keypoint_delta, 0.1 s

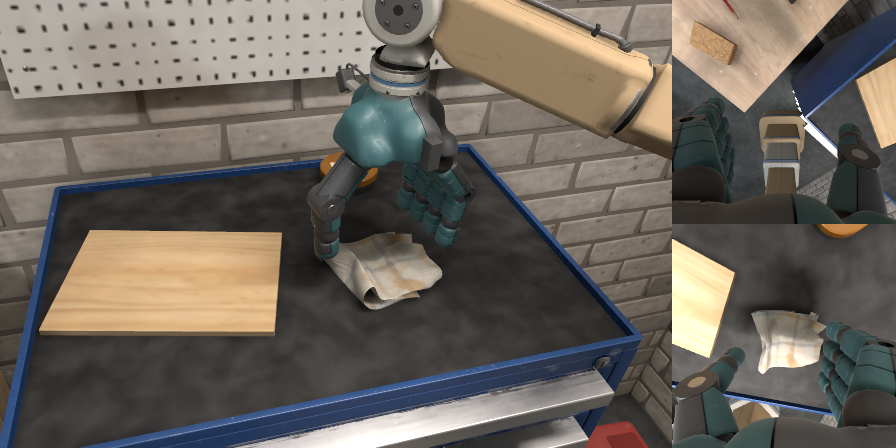R 70 418 547, -1 100 0, 88 1 47, 116, tips 0 -72 181, 43 70 184, 14 70 184, -14 70 184, -43 70 184. L -353 323 237, 0 100 0, 50 0 87, 156, tips 0 97 180, 43 -93 183, 14 -93 183, -14 -93 183, -43 -93 183. Camera 1456, 2 61 79, 100 -4 0

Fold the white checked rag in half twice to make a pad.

R505498503496500497504500501t500499500i500500500m500500500r500500500l500500500 L500500500
